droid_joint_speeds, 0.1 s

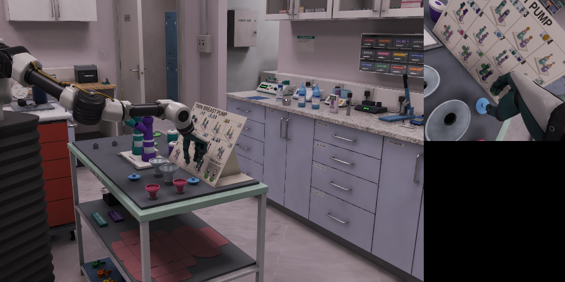R joints 7 64 65 71 -54 -11, 395 -679 110, -7 5 -100, 97 -23 -8, 30, tips 15 24 124, 24 70 125, 6 70 125, -10 40 66, -21 39 60. Torso joints 427. Base. Camera -961 -1534 613, 84 48 -26, 49 -87 0

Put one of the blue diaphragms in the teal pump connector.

[-0.11, -0.15, -0.16, -0.02, 0.38, -0.15, 0.69, 0.000, 0.000, 0.000, 0.000, 0.000, 0.000, 0.000, 0.000, 0.000, 0.000, 0.000, 0.000, 0.000, 0.000, 0.000, 0.000, 0.000, 0.000, 0.00]
